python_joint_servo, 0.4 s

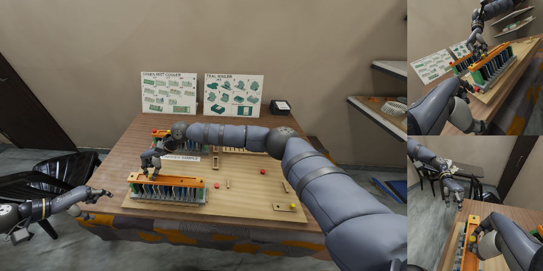R joints 77 14 -90 80 101 -46 4, 492 130 945, -38 21 -90, 49 87 0, 4, tips 15 33 124, 16 59 126, 7 45 62, -10 43 56, -22 42 51. L joints 3 78 -29 101 138 -38 -66, 436 315 882, 2 -43 -90, -69 65 -32, 47, tips 15 -4 124, 15 -88 126, 6 -43 74, -10 -40 66, -22 -39 59. Torso joints 718. Base. Head -10 41. Camera 133 -15 1437, 74 -13 -66, -18 -98 0
right.servo_j([1.344, 0.243, -1.567, 1.397, 1.768, -0.804, 0.072])
right.gripper.move(0.004)
right.move_thumb(0.015, 0.033, 0.124)
right.move_index(0.016, 0.059, 0.126)
right.move_middle(0.007, 0.045, 0.062)
right.move_ring(-0.010, 0.043, 0.056)
right.move_little(-0.022, 0.042, 0.051)
left.servo_j([0.059, 1.356, -0.499, 1.760, 2.402, -0.671, -1.150])
left.gripper.move(0.047)
left.move_thumb(0.015, -0.004, 0.124)
left.move_index(0.015, -0.088, 0.126)
left.move_middle(0.006, -0.043, 0.074)
left.move_ring(-0.010, -0.040, 0.066)
left.move_little(-0.022, -0.039, 0.059)
torso.move(0.718)
base.move(0.000, 0.000, 0.000)
head.move(-0.178, 0.721)

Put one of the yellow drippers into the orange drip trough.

right.servo_j([1.345, 0.246, -1.566, 1.400, 1.768, -0.805, 0.072])
right.gripper.move(0.011)
right.move_thumb(0.015, 0.027, 0.124)
right.move_index(0.015, 0.064, 0.126)
right.move_ring(-0.010, 0.043, 0.055)
left.move_index(0.015, -0.089, 0.125)
left.move_middle(0.006, -0.044, 0.073)
left.move_little(-0.021, -0.039, 0.059)
